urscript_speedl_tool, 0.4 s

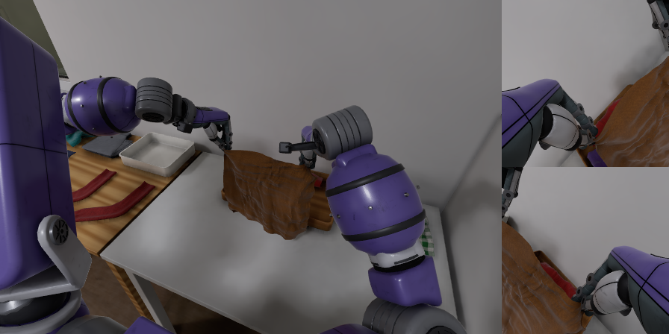R 120 373 489, 0 98 22, 6 -22 97, 0, tips 14 49 124, 26 49 125, 3 45 125, -10 44 55. L -83 374 579, 16 98 14, -69 22 -69, 0, tips 17 -45 125, 25 -54 127, 5 -44 124, -11 -43 56. Base. Camera 1468, -2 61 79, 100 3 0

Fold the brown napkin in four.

speedl(in_tool([-0.009, 0.016, 0.010, 0.04, -0.07, 0.20]), a=5) # right
rq_move(254) # right
set_thumb([0.000, 0.000, 0.000]) # right
set_index([0.000, 0.000, 0.000]) # right
set_middle([0.000, 0.000, 0.000]) # right
set_ring([0.000, 0.000, 0.000]) # right
speedl(in_tool([-0.011, -0.017, 0.008, -0.02, -0.08, -0.19]), a=5) # left
rq_move(255) # left
set_thumb([0.000, 0.000, 0.000]) # left
set_index([0.000, 0.000, 0.000]) # left
set_middle([0.000, 0.000, 0.000]) # left
set_ring([0.000, 0.000, 0.000]) # left
set_base([0.000, 0.000, 0.000])
